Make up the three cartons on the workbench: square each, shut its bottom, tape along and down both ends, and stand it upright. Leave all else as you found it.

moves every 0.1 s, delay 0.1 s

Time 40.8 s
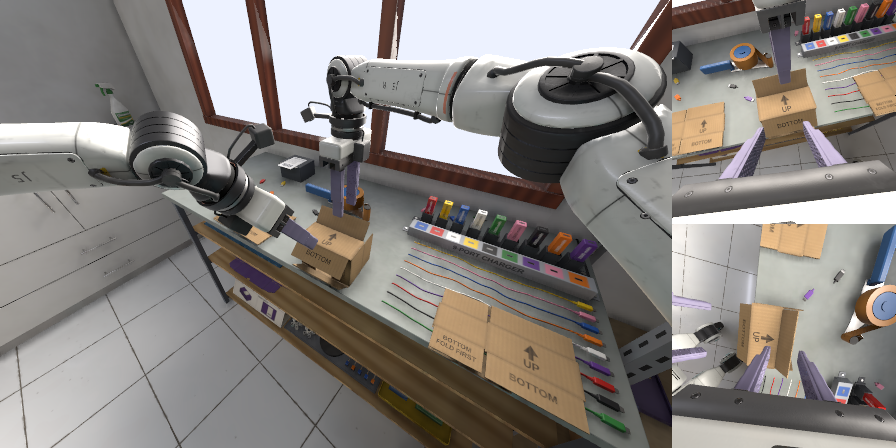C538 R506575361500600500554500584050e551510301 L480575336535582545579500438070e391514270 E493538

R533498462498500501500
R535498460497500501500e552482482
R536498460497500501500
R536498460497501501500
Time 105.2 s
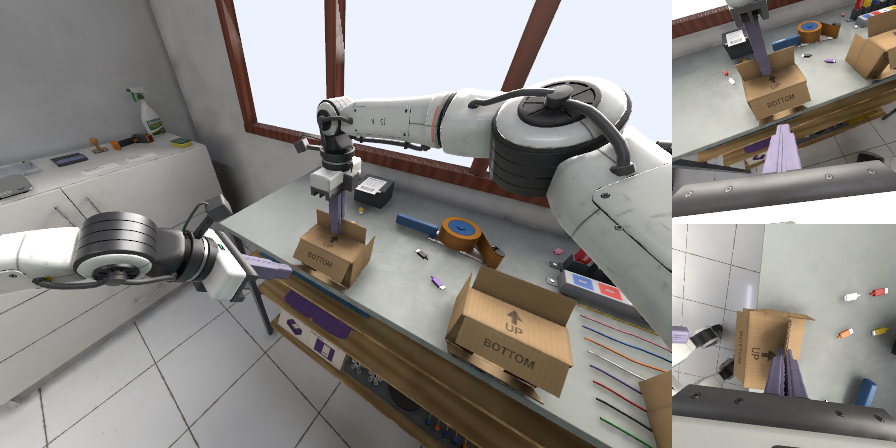C538 R500591359500600500556500583002e549516303 L471589324548575546567503426010e375532257 E493538

R504501504 L456482477488507516540e494479484
R505501506500500500540 L456482477488506516530e497483488
R505501507500500500519 L454481477487506516500e499484491
R504500507500500500505 L454481477487506516500e500485493
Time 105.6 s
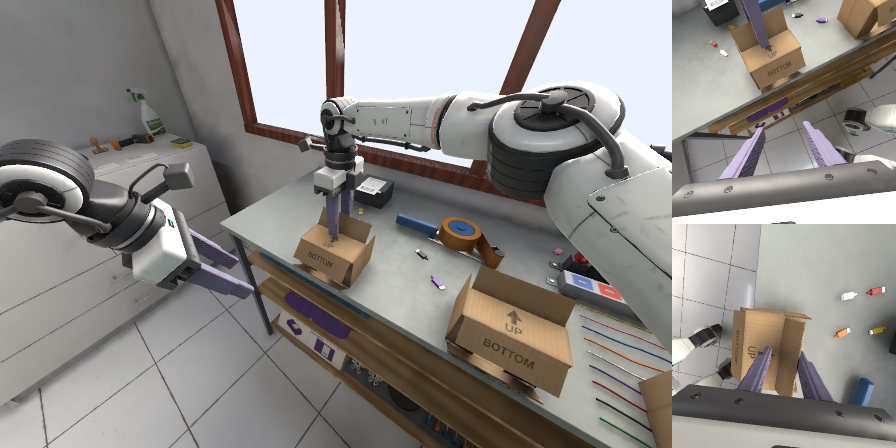C538 R502591361500600500556500583046e549517303 L452582314532591528559504419070e372524250 E493538

R504500506 L454480478488506516500e501487495
R503497504 L454480478488506517500e502487497
R502478502 L453480478488507517500e503487498
R501458498 L456481479489506516500e503488498
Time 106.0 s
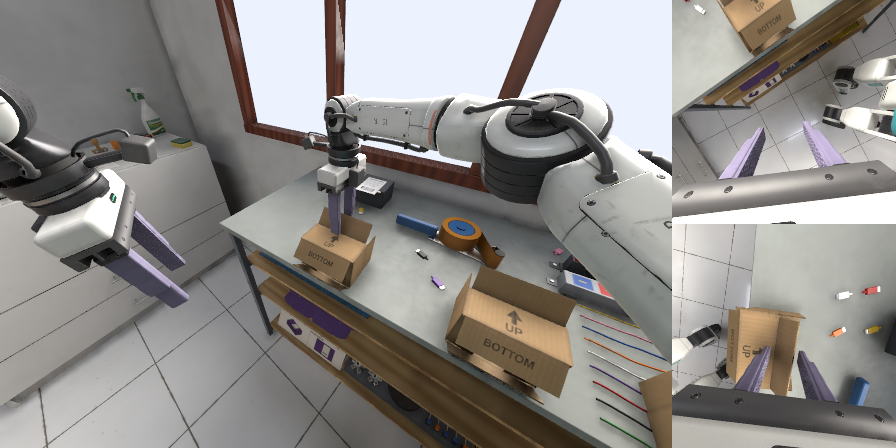C538 R503589363500600500556500583050e548518303 L433573305511599509550502414070e372518246 E493538

R504458487500498500500 L473487486493503510500
R508470474500495500500 L490495494497501504500
R512483462500494500500
R514490454500493500500
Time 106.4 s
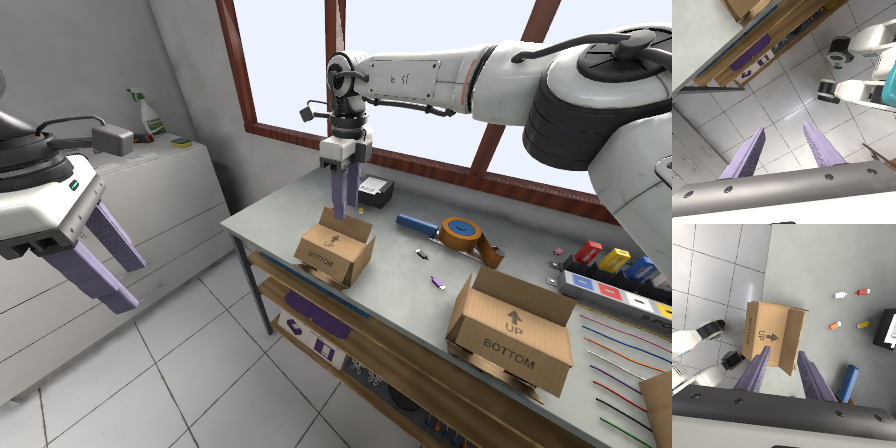C538 R506574356500600501552500586050e553508300 L423569300500600501546500411070e372515246 E493538

R515493450499492500500e542475484
R515494450499492500500e537478482
R515494451499492500500
R514494454499492500500
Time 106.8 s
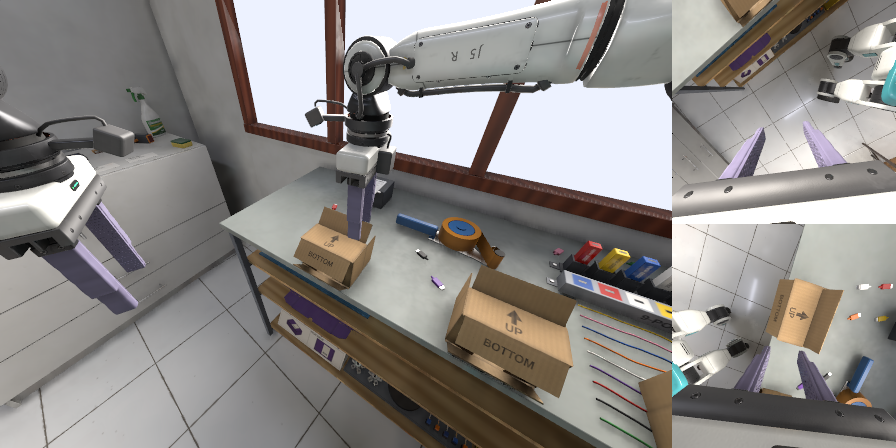C538 R512570335500600501541499591050e572496293 L423569300500600500546500411070e373515246 E493538

R509497471
R503500490
hold
hold
